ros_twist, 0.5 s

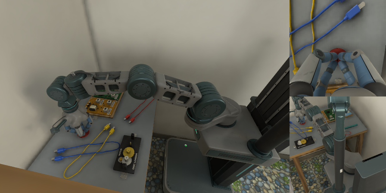R 727 188 25, 0 0 -100, 58 -82 0, 9, tips 0 -13 156, 14 0 157, 0 14 157, -14 0 157. Base. Camera 380 510 596, 10 -74 -67, -99 -17 3

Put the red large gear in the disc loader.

twist: {linear: {x: -0.069, y: 0.007, z: 0.126}, angular: {x: 0.00, y: -0.01, z: 0.05}}
gripper: {position: 0.000}
thumb: {thumb_x: 0.000, thumb_y: 0.000, thumb_z: 0.000}
index: {index_x: 0.000, index_y: 0.000, index_z: 0.000}
middle: {middle_x: 0.000, middle_y: 0.000, middle_z: 0.000}
ring: {ring_x: 0.000, ring_y: 0.000, ring_z: 0.000}
cmd_vel: {linear: {x: 0.000, y: 0.000}, angular: {z: 0.000}}
